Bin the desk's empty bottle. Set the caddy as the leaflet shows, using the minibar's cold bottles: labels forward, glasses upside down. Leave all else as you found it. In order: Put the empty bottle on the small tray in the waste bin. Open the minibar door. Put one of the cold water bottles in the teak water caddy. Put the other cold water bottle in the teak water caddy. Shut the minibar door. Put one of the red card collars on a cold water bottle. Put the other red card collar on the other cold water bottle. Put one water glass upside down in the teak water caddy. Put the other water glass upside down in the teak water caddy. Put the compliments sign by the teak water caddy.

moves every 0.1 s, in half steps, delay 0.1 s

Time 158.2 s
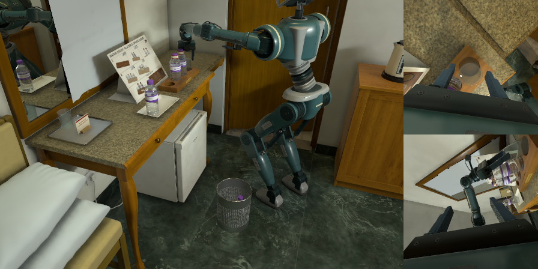C532 R541647784411473462485594469085e663677799 L477678777497599517599500517070e512614702

R540500451 L555430541514492503500e505454490
R524500468 L556440542514492503500e507460496
R512500485 L545458533511494502500
L527474520508496502500
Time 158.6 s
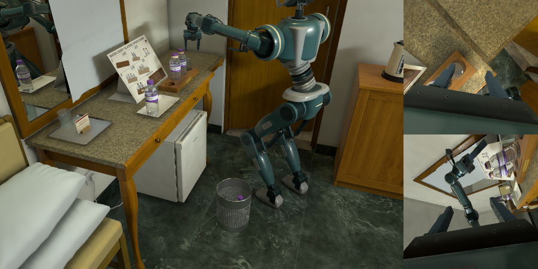C532 R550647774411473463485594469085e672679798 L487663785494597525598500522070e513605700

L513490508
hold
hold
hold
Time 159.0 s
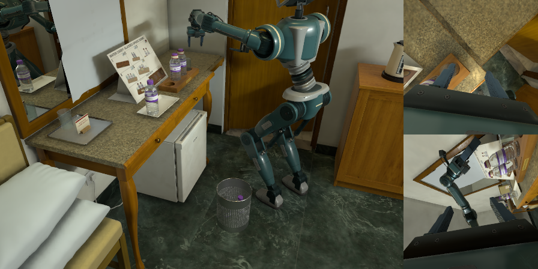C532 R551647773411473462485594469085e672679798 L491660788493596529597500524070e513603699

hold
hold
R498500501
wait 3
B496500501
B486501502
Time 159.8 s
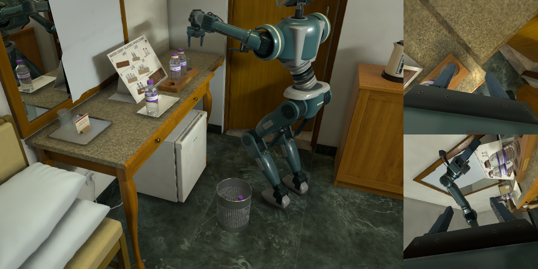C532 R550647773411473462485594469085e672679798 L491660788493596529597500524070e513603699

B471502504
B457504506
B446504508
B441504509
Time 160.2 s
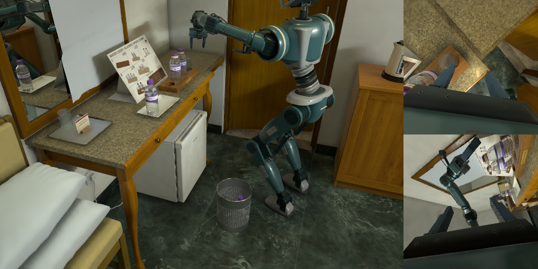C532 R555647764412473461485594469085e677679790 L496660778493596528597500525070e519603690

B440504509
B445504509
B453504508
B466503506
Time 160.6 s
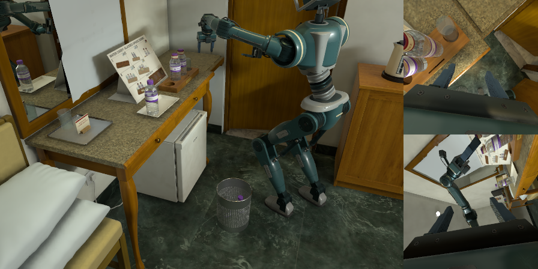C532 R568647742413473459486594469085e689679771 L509660754492596528596500527070e534603667

B481501502
B493501501
B494505501
B488512502
